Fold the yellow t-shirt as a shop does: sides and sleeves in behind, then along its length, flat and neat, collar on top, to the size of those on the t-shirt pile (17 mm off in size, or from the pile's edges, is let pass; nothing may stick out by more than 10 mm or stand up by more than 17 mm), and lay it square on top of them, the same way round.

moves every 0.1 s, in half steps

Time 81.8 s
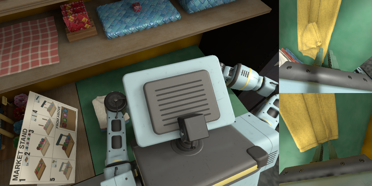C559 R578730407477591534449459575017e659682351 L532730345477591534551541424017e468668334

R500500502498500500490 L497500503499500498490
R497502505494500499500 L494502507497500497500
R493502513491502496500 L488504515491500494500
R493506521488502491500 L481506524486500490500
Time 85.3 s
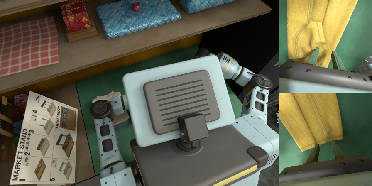C559 R576736414500600501454499589040e639686367 L525735356500600500565500424040e452679330

R503478495500518500500 L499478512500482500500
R506480491500524500500 L498478514500478500500
R507480487498528500500 L498478518500472500500
R510480486498532500500 L497478522500468500500
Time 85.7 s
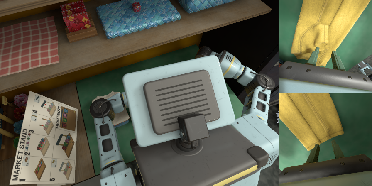C559 R577731412500600500472500596040e640685367 L524730360500600500578500438040e452677331

R512480486500534500500 L497478522500468500500
R512482485500536500500 L496480524500466500500
R513484483500536500500 L496482526500464500500
R513488483500536500500 L497484528500464500500
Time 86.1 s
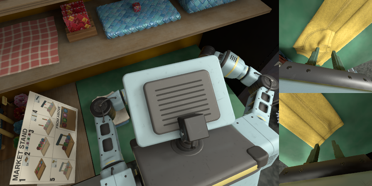C559 R580727409500600500499500600040e643684365 L523725365500600500592500461040e453674331

R513490483500536500500 L497486528500464500500
R512492485500536500500 L497490528500464500500
R512496485500534500500e517488490 L497494526500466502500
R512498485500534500500e517488490 L499496527500468502500
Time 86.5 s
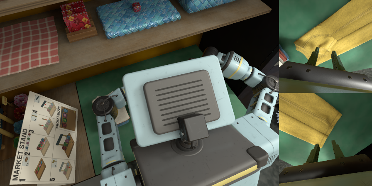C559 R583726405500600500526500597040e647682363 L523723372500600500599500487040e456673332

R513498483500532500500e518500486 L501496527500468500500
R513500483500532502500e516498487 L501496529500468500500
R513502483500532500500e518496486 L500496531500468500500
R513502483500532500500 L502498533500468500500
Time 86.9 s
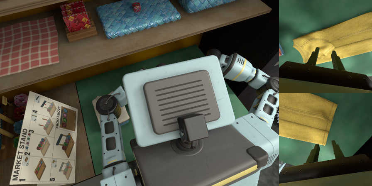C559 R586726401500600500549500587040e651682360 L523722378500600499599500511040e460673333

R513502483500532500500 L504496534502468500500
R513504483500532500500 L504498534502468500500
R513504483500532500500 L504498534500468500500
R512504485500528500500 L505500530500474500500
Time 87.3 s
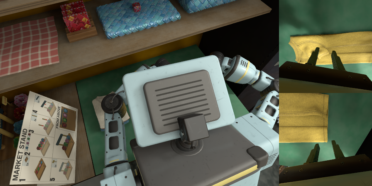C559 R589726397500600500569500572040e654681357 L524722386500600499594500535040e466672334

R510502486500520502500 L504500524502480500500
R506502491500514502500 L502500515502486500500
R503502495500508500500 L500500508500490500500
L501500504
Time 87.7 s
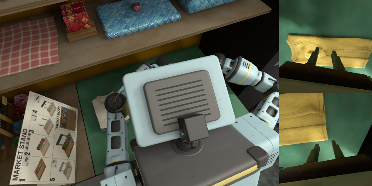C559 R590727396500600500575500566040e656681355 L525722389500600500590500544040e469672335

hold
hold
hold
L498500500
R496500501 L494500499 B500500498
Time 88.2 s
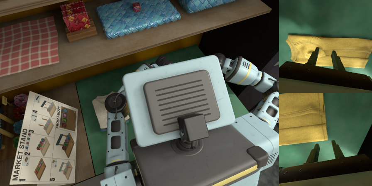C559 R590727396500600500575500566040e656681355 L524722389500600500590500544040e469672335

R491500502 L490502498500498500500 B500499496
R487500503500498500500 L488502497 B501498495
R485500502 L486500497500498500500 B501498493
R481500504500496500500 L481500495500496500500 B501498491
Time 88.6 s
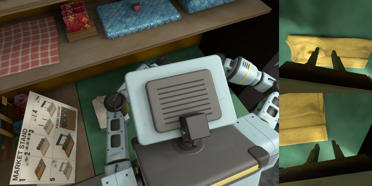C559 R590727396500600500576500565040e656682355 L525722389500600500590500544040e468672336

R475500502500496500500 L475500492500496500500 B501498490
R470500503500496500500 L473500492500496500500 B501497488
R468500505500494500500 L469500491500494500500 B501496486
R466500505500494500500 L467500491500494500500 B501496485
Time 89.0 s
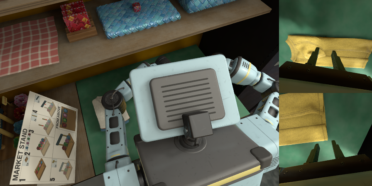C559 R590727396500600500575500566040e656683356 L524722389500600500590500544040e466672339

R462500505500494500500 L465500489500494500500 B501496484
R458500504500492500500 L459500488500492500500 B501496482
R457500505500492500500 L457500489500492500500 B501495481
R455500505500492500500 L457500487498492500500 B502495480
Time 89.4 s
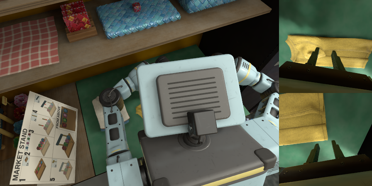C559 R590727395500600500575500566040e656685357 L524722389500600501590500544040e462672342

R453502505500492500500e468500526 L456500486498492500500 B502495479
R451502506500492500500 L451500486500492500500e455494488 B502495478
R447498506500492500500 L449500486500492500500 B502494478
R447498507500490500500 L449498485500492500500 B502494477
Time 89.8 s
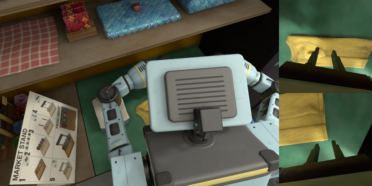C559 R590727396500600500576500565040e656686358 L524722389500600500590500543040e460672347

R447500506500490500500 L449500484500490500500 B501494476
R446502505500490500500 L449500485500490500500 B501494476
R444500506502490500500 L449500484498490500500 B502494476
R444500507500492500500 L448500483498490500500 B502494476
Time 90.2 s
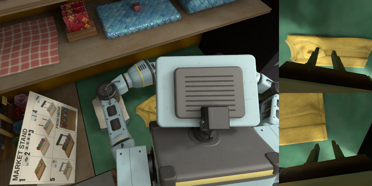C559 R590727395500600500576500565040e656687357 L525722389501600500590500544040e457672351

R446500508500492500500 L446500486500490502500 B502494476
R446500507500490502500 L448500485500492502500 B502494477
R446500506500490502500 L449500484500492500500 B502494477
R448500507500492500500 L451500487500492500500 B502494477
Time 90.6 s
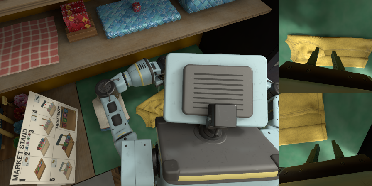C559 R590727395500600500576500565040e656688356 L525722389500600500590500543040e456673354

R450500505500492500500 L451500487500490500500 B502494478
R452500504500492500500 L455500486498490500500 B502495479
R454500505502492500500 L456500486498492500500 B501495480
R456500505502492500500e464492518 L456500487500494500500 B501495480
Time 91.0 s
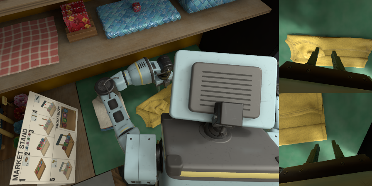C559 R591727395500600500576500565040e656688355 L525722389500600500590500543040e455673357

R458500506500492500500 L460500487500494500500 B501495482
R462500506500494500500 L464500489500494500500 B502496483
R464502504500494500500 L466502491500494500500 B502496484
R466500504500494500500 L468500493500494500500 B501497486
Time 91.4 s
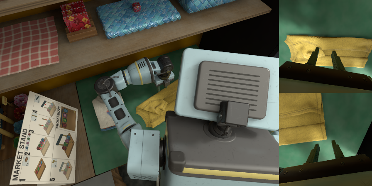C559 R591727395500600500576500565040e656687354 L526722389500600500590500543040e454674359

R470500504 L474500493500494500500e475492485 B501497488
R474500503500496500500 L476500491 B501497489
R480500502 L480500494500496500500 B501497490
R484500503500496502500 L483500496 B500498492
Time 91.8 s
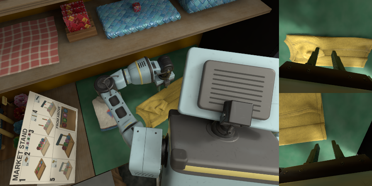C559 R591727395500600500576500565040e655687353 L526722389501600500590499543040e454673360

R486500503 L487500497 B500499494
R490498500 L491500496498498500500 B500499496
R494500499 L496500499
L498500500
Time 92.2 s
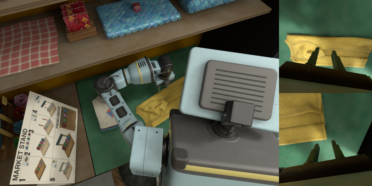C559 R591727395499600500576500565040e655687352 L526722389500600500590500543040e454673360

R500500500
hold
hold
hold
L505502503
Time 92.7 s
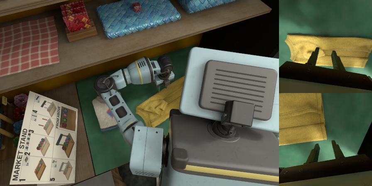C559 R591727395499600500576500565040e655687352 L526722389500600500590500543040e454673360

R500502500e502488501 L510502508
R498504500500502500500e504484501 L518506514500498500500
R500504500e502488501 L526508521500496500500
R498506500500502500500e502496500 L536510528500496500500
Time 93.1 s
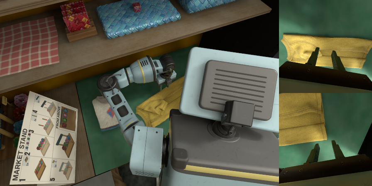C559 R591728395500600500577500564040e656685352 L529723392500600499590500544040e458673362

R498508500500504500500 L545512534500496500500
R498510499 L553516541500496500500
R498510499500504500500 L556516544502494500500
R498510500500504500500 L558516544502494500500
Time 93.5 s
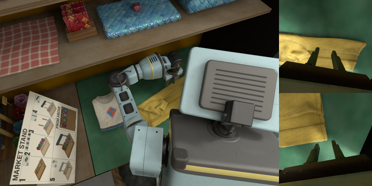C559 R591729395500600500579500562040e655685352 L540726400500600499588500548040e470675368

R496510501500504500500 L558516544500494500500
R498510500500504500500 L556516546
R498510500500504500500 L556516546502496500500
R498510500500504500500 L556516544502494500500
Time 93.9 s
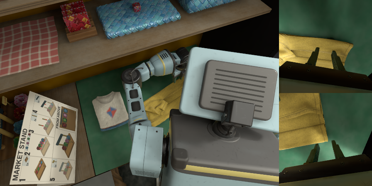C559 R590732395500600500580500559040e655687352 L553730410500600499586500551040e486676373

R498510499500504500500 L555516542502494500500
R498510499500504500500 L553516541502494500500
R498508500500504500500 L548514538
R498506500 L540512531502496500500
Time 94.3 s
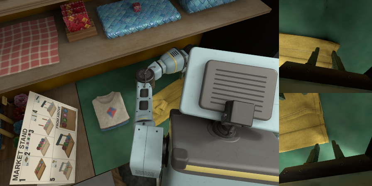C559 R589734395500600500582500557040e654688352 L565733419500600499584500554040e502677374

R498506500500502500500 L530510524
L520506516500498500500
L513502509
R500500498 L505500505
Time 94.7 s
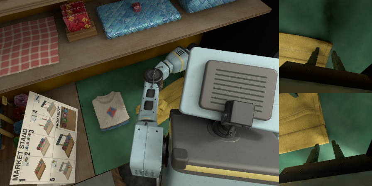C559 R589735395500600500583500556040e654688352 L570735423500600499583500556040e511678373

hold
hold
hold
R500504502 L500504500
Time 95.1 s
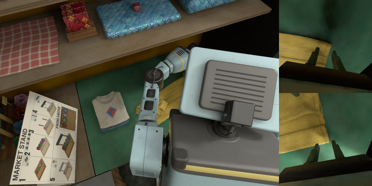C559 R589735395500600500583500556040e654688352 L570735423500600500583500556040e511678373

R500508502 L502508500
R498516500 L502514500
R496522499 L501518498
R496524501 L501522498
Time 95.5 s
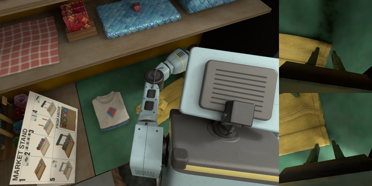C559 R589738395500600500583500556040e654690352 L570738423500600500583500556040e511679373

R496522501 L501524498
R496522501 L501524498
R496522501 L501522498
R498518500 L500516500
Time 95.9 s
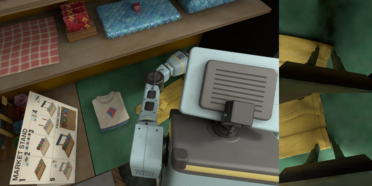C559 R588743395500600500583500556040e653692352 L571743423500600500583500556040e512682373

R498510500 L500510500
R500504500
hold
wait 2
R500504500 L500504500
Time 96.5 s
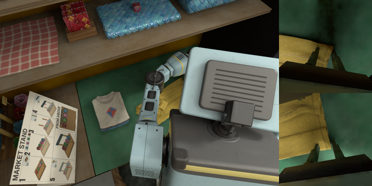C559 R588744395500600500583500556040e653693351 L571743423500600500583500556040e512682372

R500506500 L500506500
hold
hold
hold
R500504500 L500504500
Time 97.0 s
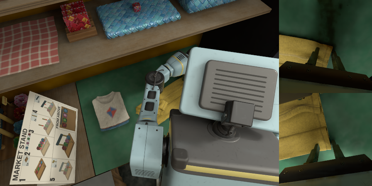C559 R588745395500600500583500556040e653693351 L571744423500600500583500556040e512683372

R500508500 L500508500
hold
hold
R500506500500500498491 L500506500500500500491
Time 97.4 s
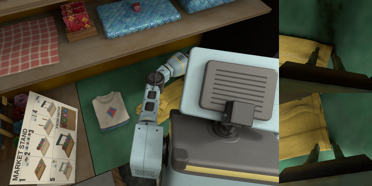C559 R588745395499600500583500556040e653694351 L571744423500600500583500556040e512683372

hold
R500506500500500500500
L502506501500500500497
hold
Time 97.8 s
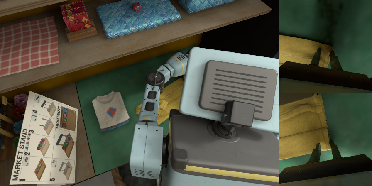C559 R587745395499600500583501556031e652694351 L571744422499600500583501556028e513683372

R502506501500500498497
R502506501500500498509
hold
hold
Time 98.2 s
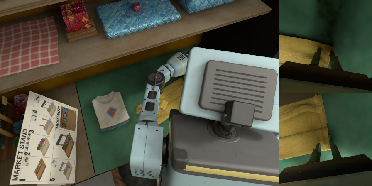C559 R588745395499600500583501556030e652694351 L571744422499600500583501556028e513683372

L500506502501500498503
hold
L500506500500500500497
hold
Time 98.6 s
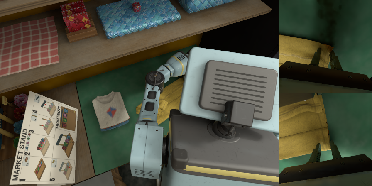C559 R588745395499600500583501556030e652694351 L571744422499600500583500556028e512683372

hold
hold
R502506501500500500490 L500506502500500498490
L500506502500500498490
hold
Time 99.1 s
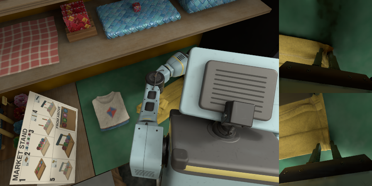C559 R588745395499600500583501556030e652694351 L571744422500600500583500556018e512683372

hold
hold
hold
hold
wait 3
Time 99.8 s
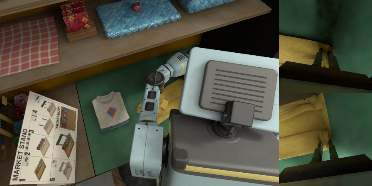C559 R588745395499600500583501556020e653694351 L571744422500600500583500556018e512683372

R502506501500500498490 L500506502500500500491
R502506501500500498490 L500506502500500500491
R502506501501500498492 L500506502500500500491
R502506501502500500495 L500506500500500500495
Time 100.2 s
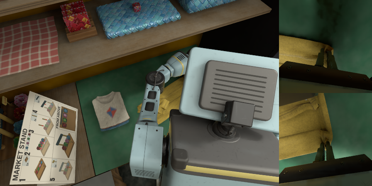C559 R588745395500600500583500556006e652694351 L571744422499600500583500556005e513683372

L500506500500500498495
hold
hold
R502506501500502498490
